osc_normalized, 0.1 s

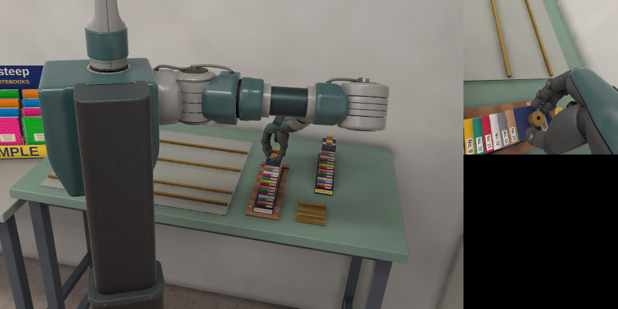R 334 -466 83, 1 1 -100, 92 40 1, 26, tips 15 26 125, 24 67 126, 6 67 125, -10 40 65, -21 39 59. Base. Camera -854 7 768, 84 -24 -48, -25 -97 4

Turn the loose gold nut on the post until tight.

[0.000, 0.000, 0.000, 0.001, 0.000, 0.014, 0.46, 0.000, 0.000, 0.000, 0.000, 0.000, 0.000, 0.000, 0.000, 0.000, 0.000, 0.000, 0.000, 0.000, 0.000, 0.000, 0.000, 0.000, 0.000]
